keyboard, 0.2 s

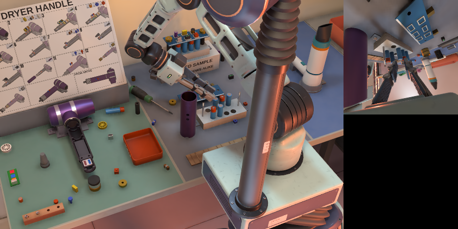R 119 1028 1203, 79 60 -9, 11 1 99, 23. Base. Camera 1125, 0 68 73, 100 0 0

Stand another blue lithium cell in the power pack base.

> a25 r5 w1 i1 q1 j7
